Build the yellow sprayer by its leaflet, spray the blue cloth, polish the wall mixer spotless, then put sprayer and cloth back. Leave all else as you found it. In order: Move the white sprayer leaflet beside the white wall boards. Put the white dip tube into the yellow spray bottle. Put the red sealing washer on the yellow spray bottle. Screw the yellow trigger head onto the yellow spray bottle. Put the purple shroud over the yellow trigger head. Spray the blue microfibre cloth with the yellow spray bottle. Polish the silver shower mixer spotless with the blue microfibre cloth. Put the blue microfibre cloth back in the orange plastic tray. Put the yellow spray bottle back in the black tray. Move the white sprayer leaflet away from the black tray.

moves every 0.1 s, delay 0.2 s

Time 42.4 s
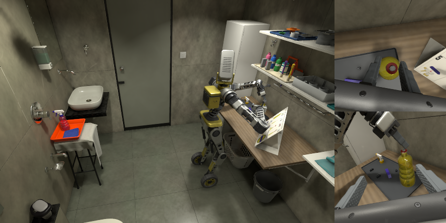C533 R733739647540523589591500459100e682719533 L767745685551586489481498402036e691731734

R509510511502503499500 L520510543496482504500
R516517516503506498500e502547521 L520510542496482504500
R522523522503508498500e497565533 L520510542496482504500
R526528527504510498500e490574546 L519509541496482504500
R528529529504511497500e484571555 L517510539496482504500
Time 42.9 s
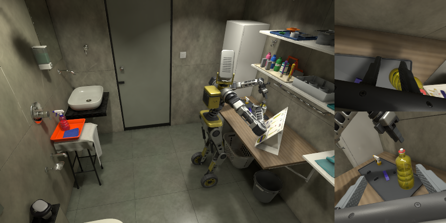C533 R738744653546519587588500453100e683739542 L778749707546589497513491401036e692727735

R528529529504510497500e481561560 L514509537496482504500
R525525527503508498500e483546557 L507509534496482504500
R522519524502506498500e489531549 L499508529497482505500
R516512519501504499500e495518536 L492507525497482505500
R510506514e499509523 L487506522496482504500
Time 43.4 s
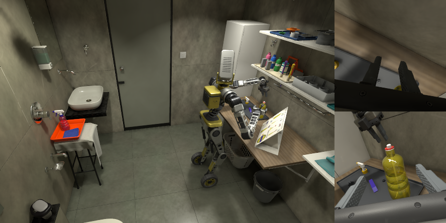C533 R751758667559512580580500440100e676764565 L784754725539592504542486411036e694722734

R505502507e500504512 L484507520496482504500
R502500503 L483507519496482504500
L483507517496482505500e494502511
L483507516496482505500
R500500499 L484505515496482505500
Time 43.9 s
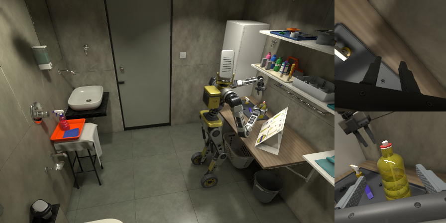C533 R756762673562511578578500437100e675769577 L778757737529595508570484431036e692723737

L483506514496482505500
R500500500 L483506514496482504500e494501511
L483506513496482504500e493500512
L483505513496482505500
L484505512496483505500
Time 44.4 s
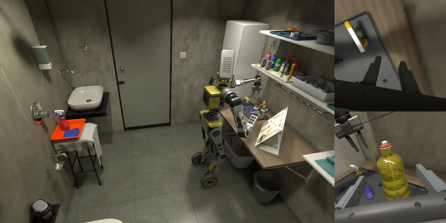C533 R756761673562511577578500437100e675769576 L768761746517598509592487463036e688724744

L484505511495483505500
L484505510496482505500
L484505509496482505500e494499509
L485506508496483504500
L487509508497485503500
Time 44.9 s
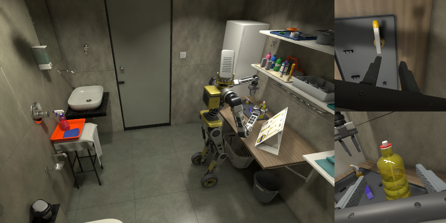C533 R756762673562511578578500437100e675769576 L759764752506600505600494496036e685725748

L491515505497488503500
L495517503498493502500
L498516501499497501500
L498511501
L499505500
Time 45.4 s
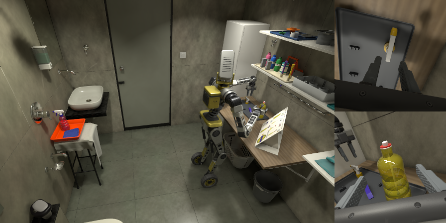C533 R756762673562511578578500437100e675769576 L754770755500600500599500517036e683728749

hold
hold
R503502503500500500486 L501504500500500500494
R506504508e503502510 L500509500
R511506514e505503518 L500516500
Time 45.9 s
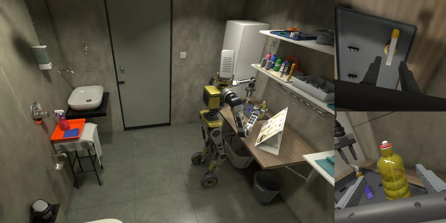C533 R756762673562511577578500437100e676769577 L754773755500600500598500518035e683729749

R514508518e507503523 L499519501
R516508519e508502524 L500518500500499500500
R515507518 L500515500
R513504516 L500511500
R511503514 L500508500
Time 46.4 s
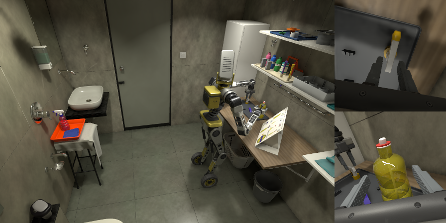C533 R763765681562511578578500437086e680770588 L754781755500600500598500519030e682732748

R509502511
R506501507
R503500504
R501500501
L500500500
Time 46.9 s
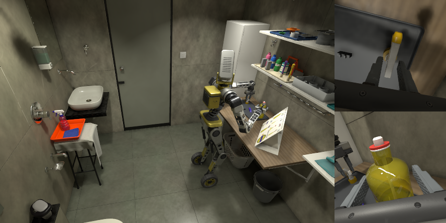C533 R768766687562511578578500437086e684769593 L754784755500600500598500519030e682732748

hold
R500500499500500500460 L500500500500500500470
R500500500500500500460
R500500500500500500460
R500500500500500500490
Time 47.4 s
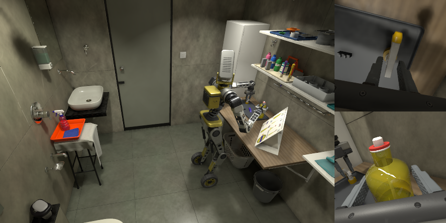C533 R768766687562511578578500437060e684769593 L754784755500600500598500519012e682732748

R500500501500500500490 L499499501
R500500501500500500490 L499496501
L500492500
R500496500 L500484499500501500500
R498492500 L498477496500502500500
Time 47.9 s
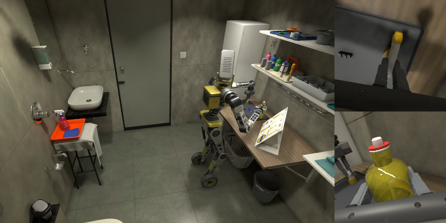C533 R768766687562511578578500437061e684769593 L753783755500600500598500519011e682732748

R493486498500499499500 L493474488500504500500
R485485494500498499500 L489473478500508500500
R473489489501496500500 L484474468500512500500e492498511
R462495486501494500500 L480475461500515501500e491492514
R456498485500493500500 L477476458500516501500e493486515
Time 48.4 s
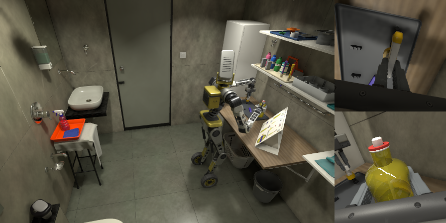C533 R763762685561511579579500439061e680770589 L750770748501600500600499510011e679731752

R455499485500493500500 L477476457499517501500e496481514
R455499485500492500500 L477476457499517501500e499478511
R454499485501492500500 L477476457499516501500e502475508
R454499484501493499500 L477476457499516500500e505471505
R456501485500493499500 L477476456499517500500e508469501
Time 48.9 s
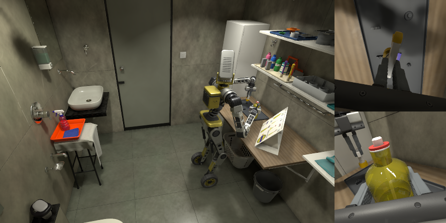C533 R740761677550511586586500450061e669769571 L738757726500600501598500479011e678721759

R464505487500494500500 L477476456500517501500e510468497
R474509491501496500500 L478476456500516501500e512465493
R485513496 L478476456499516500500e513464490
R494513498500499500500 L478475456499517500500e512465487
R499510500 L478476457499516501500e515470480
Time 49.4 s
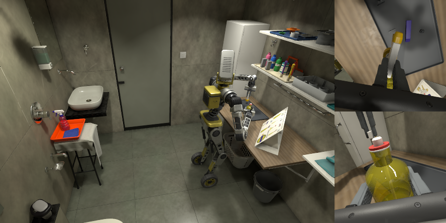C533 R722763671542511590591500458061e662765560 L727746705500600501589500454011e681707758

R501506499 L478477457500515501500e516478477
L478482457500513500500e516486476
L479488459500510500500e515484473
L481496462499506500500e511482476
L483501467e509486478
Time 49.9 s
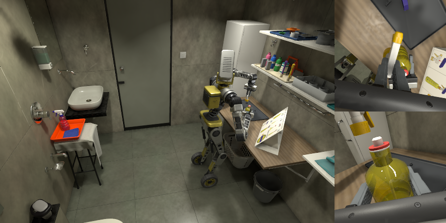C533 R721767671541510591591500459061e663764558 L714734680500600501571500430011e691691745

L487503477
L492502485
L497501493
L499500498
hold
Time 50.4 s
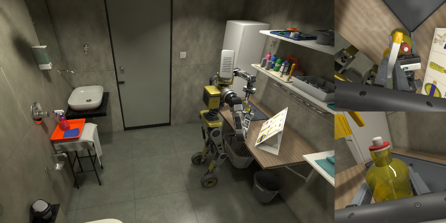C533 R721767671541510591591500459061e663764558 L707734667500600500568500427011e694688737

hold
L505500498
L511500497
L516501496
L519501496
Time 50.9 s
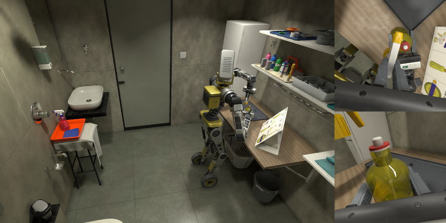C533 R721767671541510590591500459061e663764558 L708734666500600500568500427011e694688736

L518502496
L515503496
L509505497
L504507499
L501508500
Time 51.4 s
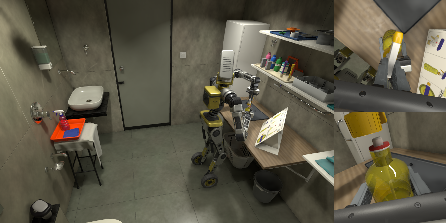C533 R721767671541510590591500458061e663764558 L716735664500600500568500427011e696689733

L500509500
L500508500
L500505500
L500502500
hold
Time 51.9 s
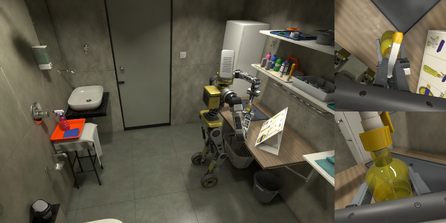C533 R721767671541510590591500458061e663764558 L717739664500600500568500427011e696691733

hold
L500503500
L500506500501504500500
L500505500501521500500
L500502500500540500500
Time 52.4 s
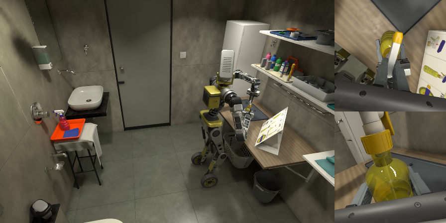C533 R721767671541511590591500459061e663764558 L717740664500600500568500427011e697692733

R500501500 L500502501500550500500
L501502502500553501500
L501502501501553501500
L500502501501553500500
R499501500 L500502501501553500500
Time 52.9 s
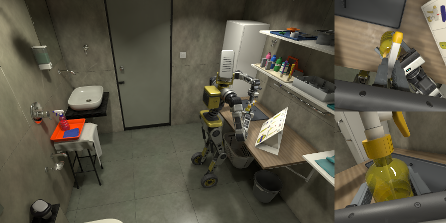C533 R721767671541510590591500458061e663764558 L717741664500600499497500400011e697694733

L500502502501553500500
L501502502501552500500
L501502502501552500500
L501502502501553500500
L501502501501553500500
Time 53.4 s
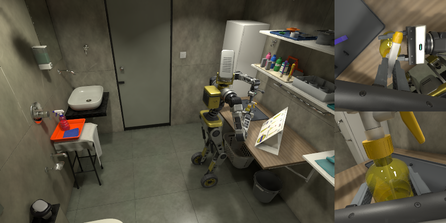C533 R720767671541510590591500458061e662764558 L717741664500600499417500445011e697696733

L501502501501553500500
L501502502501553499500
L501502502501552499500
R500501500 L501502501501552499500
L501502501501553499500
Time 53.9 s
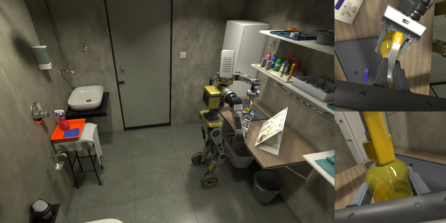C533 R720767671541510590591500458061e662764558 L717741664500600499407500537011e697698733

L501502501501553499500
L502502501501553499500
L502502501501549499500
L502502501500531499500
L501502501500512499500
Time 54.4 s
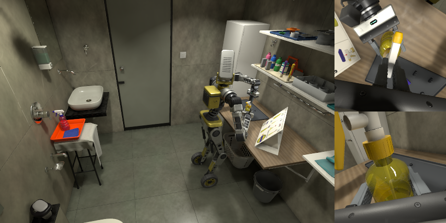C533 R720767670541510590591500458061e663764558 L717741664499600500477500597011e698699732

hold
hold
L501500500500500500500
hold
hold
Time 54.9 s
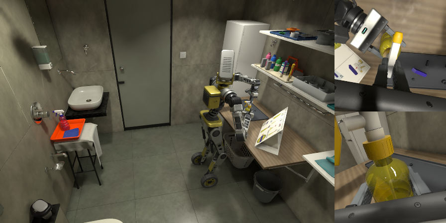C533 R720767670541510591591500458061e663764558 L717741664499600500496500600011e698699732

hold
L500500500500500500523
hold
hold
hold
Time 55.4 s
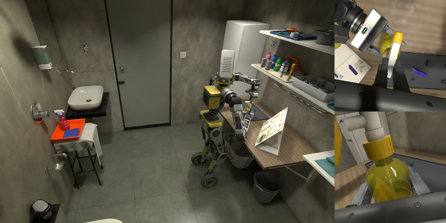C533 R720767670541510591591500458061e663764558 L717741664499600500495500600029e698699732

L501496501500497499500
L501485501500490499500e498479501
L501480501500478499500e497475502
L501487501500462500500e498483500
L501496501500450501500
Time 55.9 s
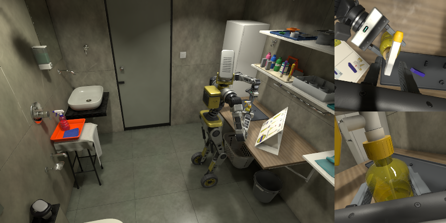C533 R720767670541510591591500458061e663764558 L717737664500600500485500599034e697693732

L500500500500446500500
L500500500500445500500
L500500500500445500500
L500500500500445500500
L500500500500445500500
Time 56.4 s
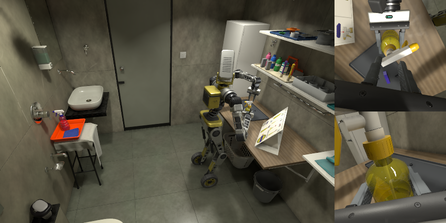C533 R720767670541510591591500458061e663764558 L718735664500600500412500547034e696690732

L500500500500444500500
L500500500500444500500
L500500500500445500500
L500500500500445500500e497489500
L500500500500445500500
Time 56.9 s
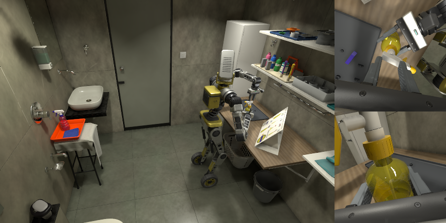C533 R720767670541510591591500458061e663764558 L718735664500600500414500449034e696686732

L500500501500445499500
L500505500500450500500
L500515500500464500500
R500501500 L501520500500479500500
L500513500500491500500
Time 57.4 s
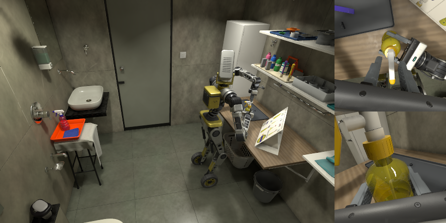C533 R720767670541510591591500459061e663764558 L718737664500600500492500400034e695683732

hold
hold
hold
hold
hold
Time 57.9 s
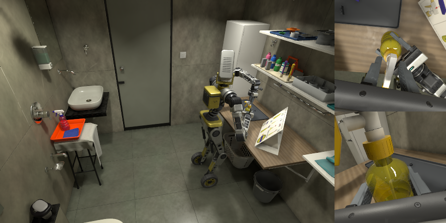C533 R720767670541510591591500459061e663764558 L717741664500600500504500400034e695684733

hold
hold
L500500499500521500466
L500501499500543500500
L500501500500553500500
